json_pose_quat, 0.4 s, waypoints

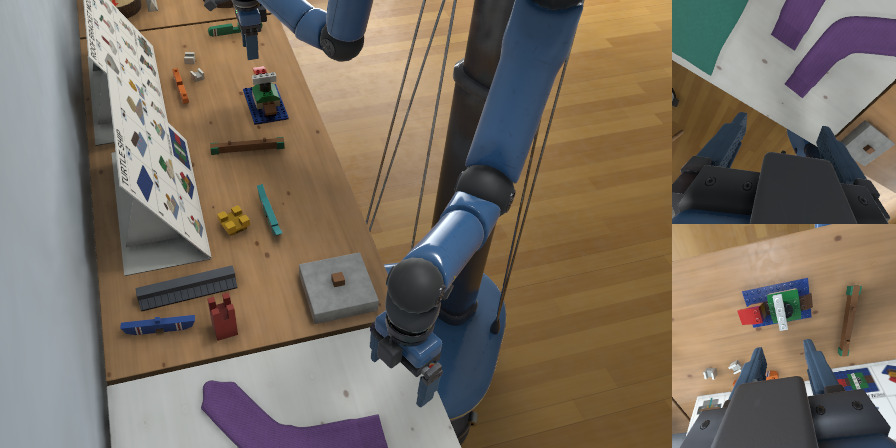R 128 -583 193, -1 0 -100, 41 91 0, 51. L 528 394 262, 0 0 -100, 0 -100 0, 94. Base. Camera 1017 788 1258, -45 -52 -73, -77 64 2
{"right": {"position": [0.128, -0.583, 0.193], "rotation": [0.006, -0.209, -0.978, 0.000], "gripper": 0.051}, "left": {"position": [0.528, 0.394, 0.262], "rotation": [0.000, -1.000, 0.000, 0.000], "gripper": 0.094}, "base": [0.000, 0.000, 0.000]}

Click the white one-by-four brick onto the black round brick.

{"right": {"position": [0.131, -0.585, 0.198], "rotation": [0.005, -0.209, -0.978, -0.001], "gripper": 0.094}, "left": {"position": [0.527, 0.394, 0.262]}}
